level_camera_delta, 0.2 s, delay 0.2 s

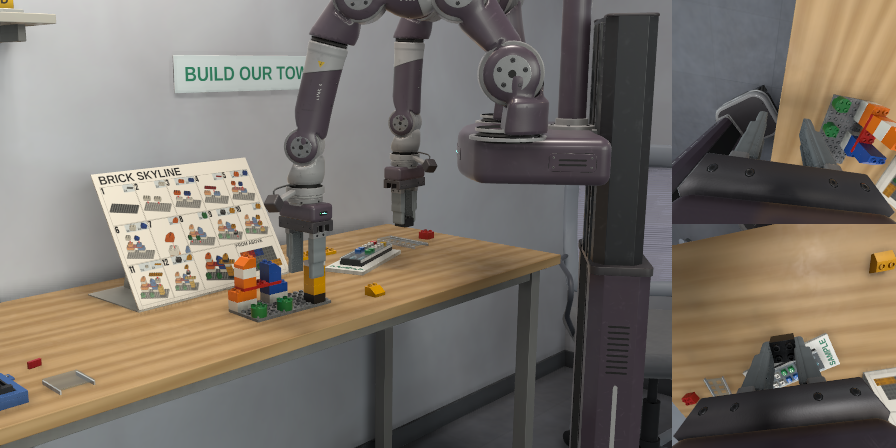R 159 349 1872, 0 100 1, -69 1 -72, 30. L -57 360 1430, 0 100 0, -68 0 73, 47. Base. Camera 1261, 0 19 98, 100 1 0

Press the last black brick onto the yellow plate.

R443480422499502500470 L499508489499500500500 B500500500
